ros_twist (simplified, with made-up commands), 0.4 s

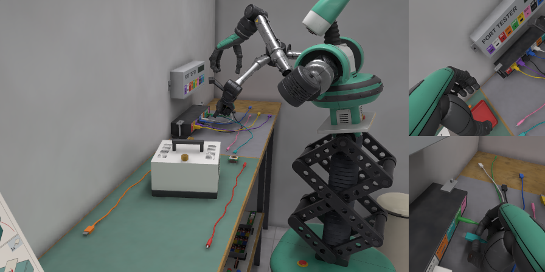R 565 23 30, 47 8 -88, 17 -99 0, 2, tips 18 34 106, 18 57 108, 6 45 63, -10 43 56, -22 42 51. L 374 332 308, 0 0 -100, -100 0 0, 61, tips 15 -9 125, 21 -85 126, 4 -85 125, -12 -86 122, -27 -87 110. Base. Camera -232 1736 538, 42 -85 -30, -89 -45 1

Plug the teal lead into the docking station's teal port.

right_twist: {linear: {x: 0.007, y: 0.001, z: -0.003}, angular: {x: 0.00, y: 0.00, z: 0.01}}
right_gripper: {position: 0.000}
right_thumb: {thumb_x: 0.000, thumb_y: 0.000, thumb_z: 0.000}
right_index: {index_x: 0.000, index_y: 0.000, index_z: 0.000}
right_middle: {middle_x: 0.000, middle_y: 0.000, middle_z: 0.000}
right_ring: {ring_x: 0.000, ring_y: 0.000, ring_z: 0.000}
right_little: {little_x: 0.000, little_y: 0.000, little_z: 0.000}
left_twist: {linear: {x: 0.000, y: 0.000, z: 0.000}, angular: {x: 0.00, y: 0.00, z: 0.00}}
left_gripper: {position: 0.061}
left_thumb: {thumb_x: 0.000, thumb_y: 0.000, thumb_z: 0.000}
left_index: {index_x: 0.000, index_y: 0.000, index_z: 0.000}
left_middle: {middle_x: 0.000, middle_y: 0.000, middle_z: 0.000}
left_ring: {ring_x: 0.000, ring_y: 0.000, ring_z: 0.000}
left_little: {little_x: 0.000, little_y: 0.000, little_z: 0.000}
cmd_vel: {linear: {x: 0.000, y: 0.000}, angular: {z: 0.000}}
